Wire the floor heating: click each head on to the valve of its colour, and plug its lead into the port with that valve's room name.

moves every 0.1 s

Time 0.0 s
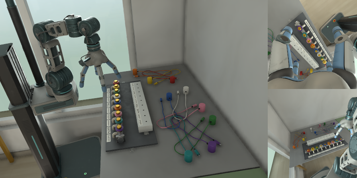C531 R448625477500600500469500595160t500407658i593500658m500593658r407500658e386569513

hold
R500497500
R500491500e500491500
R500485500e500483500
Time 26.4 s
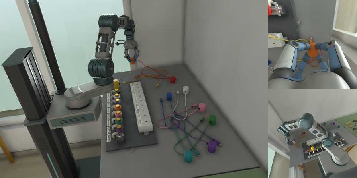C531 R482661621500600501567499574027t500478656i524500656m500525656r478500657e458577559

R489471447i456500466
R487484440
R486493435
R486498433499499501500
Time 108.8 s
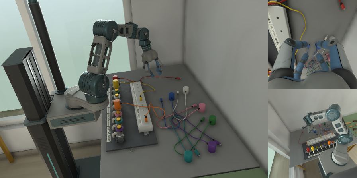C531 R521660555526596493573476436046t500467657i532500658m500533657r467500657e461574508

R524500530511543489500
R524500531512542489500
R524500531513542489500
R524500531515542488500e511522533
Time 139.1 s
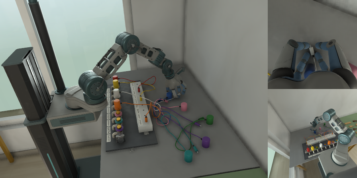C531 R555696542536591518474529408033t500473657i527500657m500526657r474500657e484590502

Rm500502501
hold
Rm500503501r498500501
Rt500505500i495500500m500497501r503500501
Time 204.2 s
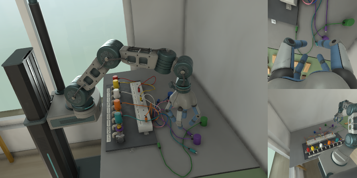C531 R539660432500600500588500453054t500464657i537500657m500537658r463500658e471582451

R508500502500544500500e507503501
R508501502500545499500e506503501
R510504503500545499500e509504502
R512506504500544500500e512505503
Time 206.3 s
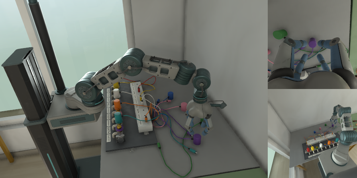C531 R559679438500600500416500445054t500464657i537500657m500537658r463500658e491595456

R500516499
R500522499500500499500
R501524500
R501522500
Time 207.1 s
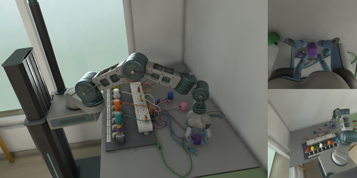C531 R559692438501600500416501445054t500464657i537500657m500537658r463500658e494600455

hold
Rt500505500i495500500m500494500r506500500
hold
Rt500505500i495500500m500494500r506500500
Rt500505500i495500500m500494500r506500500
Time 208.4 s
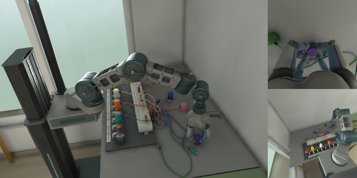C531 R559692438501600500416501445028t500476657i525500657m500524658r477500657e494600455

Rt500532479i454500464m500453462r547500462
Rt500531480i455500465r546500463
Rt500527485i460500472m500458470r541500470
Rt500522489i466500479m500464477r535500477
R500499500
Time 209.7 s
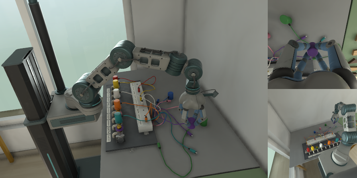C531 R549665440501600500433500426027t500477656i524500657m500523657r478500657e482586456

R464463508500468500500
R463474508500465501500
R464486508500461502500
R464495508500458501500
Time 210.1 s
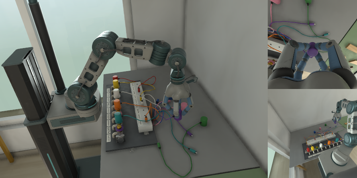C531 R534655443501600499479500402027t500477656i524500657m500523657r478500657e466575457

R464499508500456501500
R464500508500456501500
R465500508500457501500
R465500508500457501500e468494498
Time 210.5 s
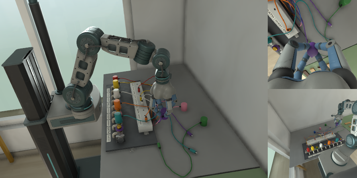C531 R519655446501600499542499409027t500477656i524500657m500523657r478500657e452569457

R465500508500457501500e468494499
R464500507500457501500
R465500508500457501500
R465500508500457501500
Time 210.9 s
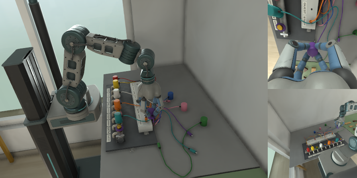C531 R504656449501600499588499452027t500477656i524500657m500523657r478500657e437566457

R465500507500457501500
R465500508500457501500
R465499508500457501500
R465499508500457501500
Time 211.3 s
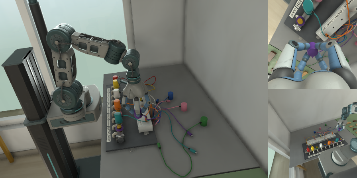C531 R488656451501600499599499513027t500477656i524500657m500523657r478500657e423563458

R465500507500457501500
R465501508500457501500
R464505508500461501500
R465510508500468501500
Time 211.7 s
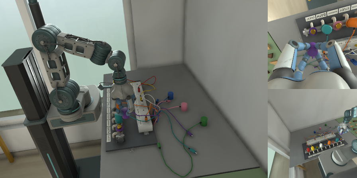C531 R473657454501600500575500566027t500477656i524500657m500523657r478500657e409562458

R469518507500478501500
R475523505500488501500
R485521503500495500500
R493515502
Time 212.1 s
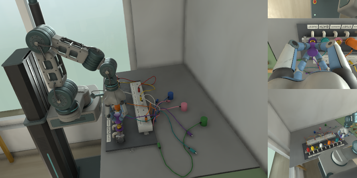C531 R464666456501600499563500578027t500477656i524500657m500523657r478500657e402562458

R498507501
R500502500
Rt500526486i460500472m500458469r541500470
Rt500521490i466500479m500464476r535500477
Rt500521489
R500501500
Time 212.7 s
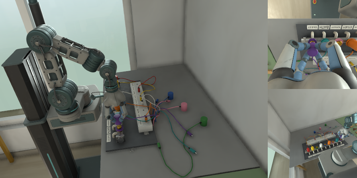C531 R464667456501600500563500578028t500476656i524500657m500523657r477500657e403562458

R500505500
R500510499
R500514499
R501515500t500522488i465500477m500462474r537500475
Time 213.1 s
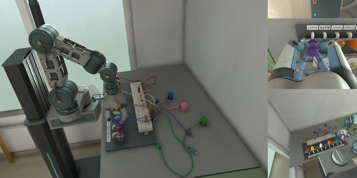C531 R464671456501600500563500578028t500476656i524500657m500523657r477500657e406562458

R500514500t500525486i460500473m500458470r541500471
R500512500t500529484i457500468m500455465r544500466e509503501
R500512500t500530482i455500465m500453462r546500463e509502499
R500513500i457500468m500456466r544500466
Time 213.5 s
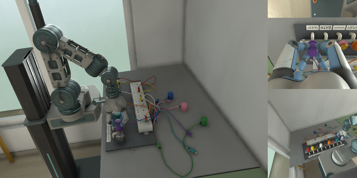C531 R464675456501600500563500578027t500477656i524500656m500523657r478500657e410563458

R499515500t500532480i455500465m500454463r546500463
R500517500
Rt500531480
Ri455500466
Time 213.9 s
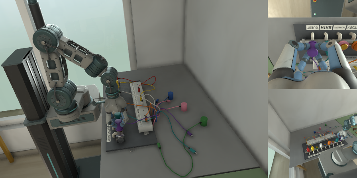C531 R464675456502600500563499578027t500477656i524500656m500523657r478500657e410562458

hold
hold
R499514500t500521489i468500481m500467480r533500480
R499511500t500505498i492500497m500491497r509500497
R499507500t500498500i502500500m500501500r499500500
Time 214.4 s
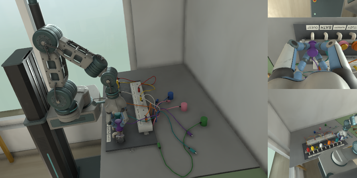C531 R464675456502600500563499578029t500476656i525500656m500524657r477500657e410563458

R500501500t500497500i503500500m500503500r497500500
R501493499500499501500t500495500i505500500m500507500r493500500
R503482499499498501500t500493501i506500501m500508500r491500500
R512471496497493499500t500495501i507500501m500506500r493500500
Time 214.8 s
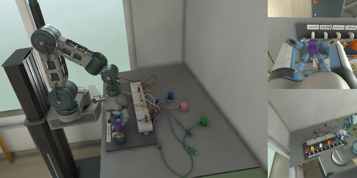C531 R465670456501600499561501579043t500469656i531500657m500531657r469500657e408563458

R522467493495486498500i503500501r497500500
R535472489491476499500t500499501
R546481486487467499500
R554492485483460500500
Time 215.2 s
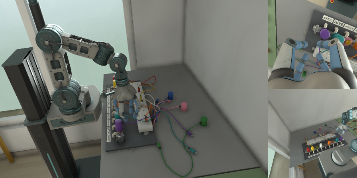C531 R482660451506599486527512596046t500467657i533500657m500533657r468500657e412563459

R557498483480456502500
R558501483478456505500
R558501483477457507500
R558502482476457509500
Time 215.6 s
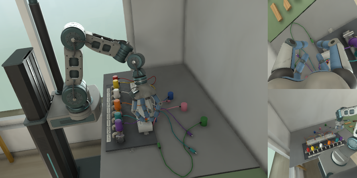C531 R506660443515592464465539585046t500467657i533500657m500533657r468500657e433564463

R557503482475459511500
R556509482476463512500e554520516
R555517483479469512500e554524514
R551528483482475510500
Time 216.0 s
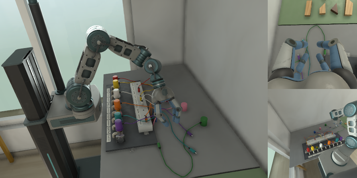C531 R529665436523581446424549542046t500467657i533500657m500533657r468500657e456571470

R548536485485481509500
R538540488489487506500
R526538492493491503500
R513529495496495501500
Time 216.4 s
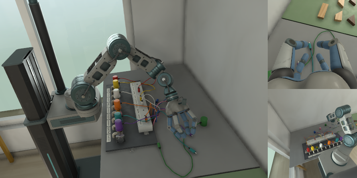C531 R544680432526575439414547521046t500467657i533500657m500533657r468500657e476584474

R505519498
R501510500500499500500
hold
hold
hold
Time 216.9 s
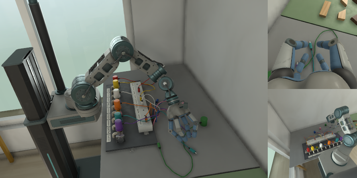C531 R545684431526575439414547520046t500467657i533500657m500533657r468500657e479587475

R501507498t500505500i495500500m500496500r504500500
R503514496499500499500
R504522495r504500500
R503525496t500503499i496500499m500497499r504500499
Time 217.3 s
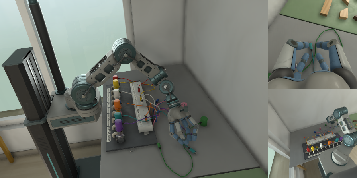C531 R546689430527574438414547520039t500472657i529500657m500529657r471500657e482590475

R502521497t500509496i486500494m500487495r514500495
R500513499t500503499i496500499m500497499r504500499
Rt500506498i490500496m500491497r509500496
Rt500495503i507500503m500505503r493500503
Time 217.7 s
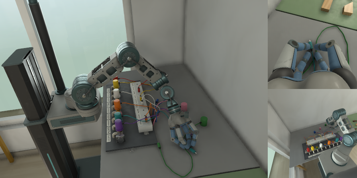C531 R546695429527574438414548520026t500478655i521500655m500522655r479500655e485594475

R500500500t500495502
hold
Rm500506502
R500498500m500506502
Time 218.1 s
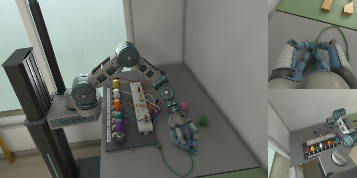C531 R546695430527574438414548520031t500473657i527500657m500523656r474500657e485594475

R500496499m500507503
R502494496m500507502
R504494492m500505502
R507498489m500501500
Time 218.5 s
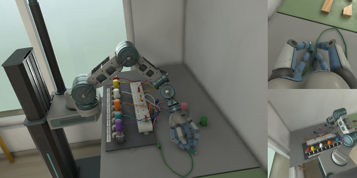C531 R547693428527574438414548520039t500473657i527500657m500530658r473500658e484593474

R507504489m500498499e503508493
R503506495m500497499e500508496
R497504503e498504501
R495503510e498497506
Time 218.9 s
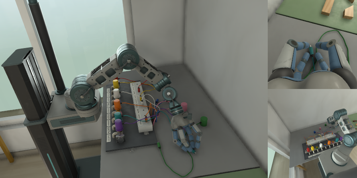C531 R548694426527574438414548520035t500473657i527500657m500526657r473500658e485595472

R494502512e497496507
R495502510
R497502505
R499503502m500504502
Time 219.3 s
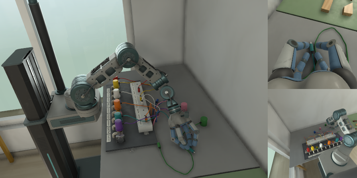C531 R546695429527574438414548519033t500473657i527500657m500524656r473500657e484594475

Rm500505502
R499502501m500506502
Rm500507502
Rt500505500i495500500m500500502r504500500
R498504504m500499501
R496506506t500505500m500498501r505500500
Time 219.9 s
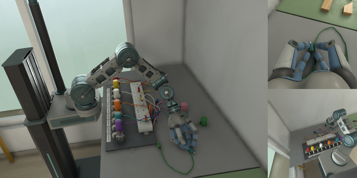C531 R546695430527574438414548520026t500476657i524500657m500521656r476500657e484595475

R498506505t500505500i495500500m500498501r504500500
Rt500505500i495500500m500499502r503500501
Rt500505500i495500500m500500502r503500501
Rt500505500i495500500m500500502r503500501
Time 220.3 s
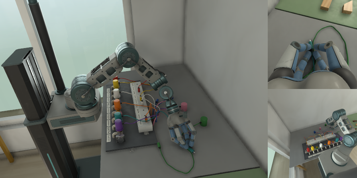C531 R545696431527574438414548520014t500482657i519500657m500515656r482500657e484595476

Rt500505500i495500500m500499502r503500501
Rt500505500i495500500m500499502r504500501
Rt500505500i495500500m500499502r504500500
Rt500505500i495500500m500498501r505500500
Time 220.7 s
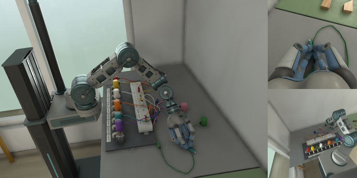C531 R545696431527574438414548520005t500488658i513500658m500512657r486500658e484595476

Rt500505500i495500500m500497501r506500500
Rt500506499i494500499m500496500r507500499
R501501500t500507499i493500499m500495500r503500499
R501499499t500508499i492500499m500494500
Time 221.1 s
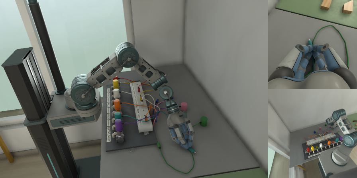C531 R545696431527574438414548520002t500490659i512500659m500511658r487500660e484595476

R500495500t500508498i491500498m500496499
R499490500t500506497r506500497
R497482502t500509495i488500494m500490495r512500495
R494475503t500511494i485500492m500487494r515500494
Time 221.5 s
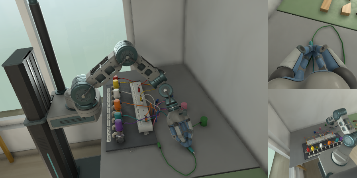C531 R544692431527574439414548520000t500491660i511500661m500511659r486500660e482591476

R492472504
R491472504m500488494r514500493
R493478503
R496486502
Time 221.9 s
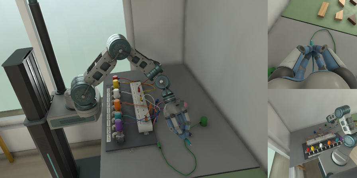C531 R541680433527574439414548519000t500492660i511500661m500510659r487500660e475584475

R498494501
hold
hold
hold
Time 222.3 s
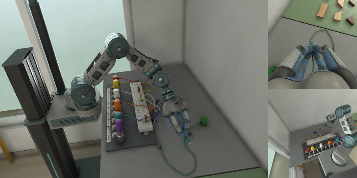C531 R540679433527574439414548520000t500492660i511500661m500510659r487500660e474583475

hold
hold
hold
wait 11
R500492500
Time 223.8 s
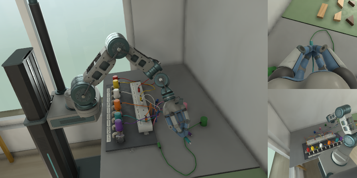C531 R540679433527574438414548520000t500492660i511500661m500510659r487500660e475583475

R500482500
R498466502501501499500
R496454505502502498500
R491448512505505495500
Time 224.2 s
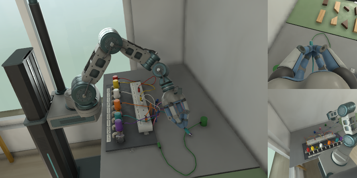C531 R539663435528575440416549522000t500492660i511500661m500510659r487500660e468576475

R485451519509510491500
R478461528514516486500
R473473535519522483500
R470486540524528481500
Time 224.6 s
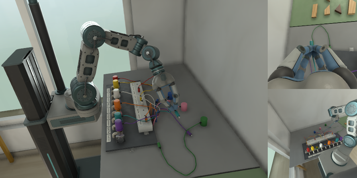C531 R529648447530581451437556554000t500492660i511500661m500510659r487500660e451567472

R468495542528532480500
R467499543530534480500
R466500544531535482500
R466500544531536486500
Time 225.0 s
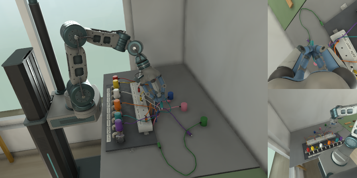C531 R515648466535589472488534593000t500492660i511500661m500510659r487500660e433563466

R466501544532537488500
R466501544532537490500
R466502544532536493500
R468507541529531495500e472501487
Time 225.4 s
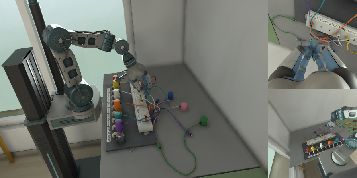C531 R501648484538592494540489591000t500492660i511500661m500510659r487500660e418563459

R472514537524525495500
R478523528517515493500
R486531519510507490500e495499501
R492534510505503487500e499498511
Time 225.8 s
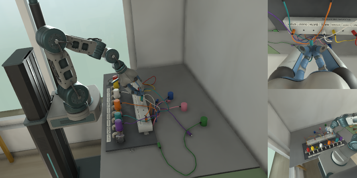C531 R493659494549587505554466577000t500492660i511500661m500510659r487500660e412563456

R495531504503501486500e502499518
R498523501502500489500e502501518
R499515500501499493500e501502514
R499507500e500501508
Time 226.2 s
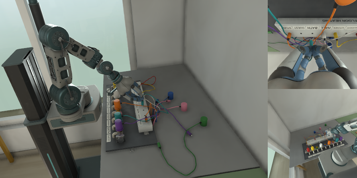C531 R492667495561579506548457576000t500492660i511500661m500510659r487500660e413563463

hold
hold
R500501499
hold
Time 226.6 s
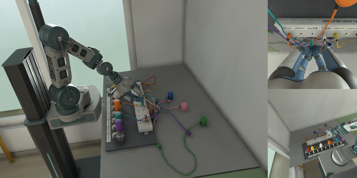C531 R493667495561579507548457576000t500492660i511500661m500510659r487500660e413563464

hold
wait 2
R500500500500500499500
hold
hold
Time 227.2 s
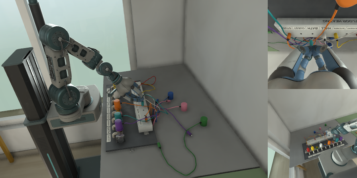C531 R493667495562578507548456576000t500492660i511500661m500510659r487500660e413563464

hold
hold
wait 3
R500502501500500501500
R500506502500500502500
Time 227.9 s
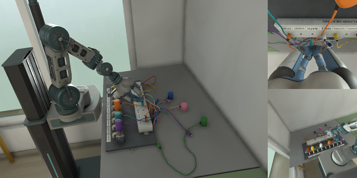C531 R492668495561579507548457576000t500492660i511500661m500510659r487500660e413563464

R500510504500500503500e506502509
R500512504500500504500e507503511
R501511503499500503500e509503508
R503509503500500502500
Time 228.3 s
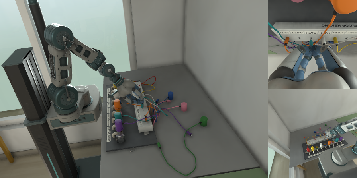C531 R493673496557582506550459577000t500492660i511500661m500510659r487500660e417564468

R505506502
R505504501
R505504500
R506504500
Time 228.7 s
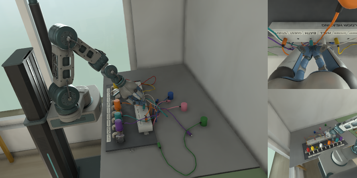C531 R495675497557582506550459576000t500492660i511500661m500510659r487500660e420565469

R505503500
R503502500500500501500
R501500500499500506500
R500498499499500512500
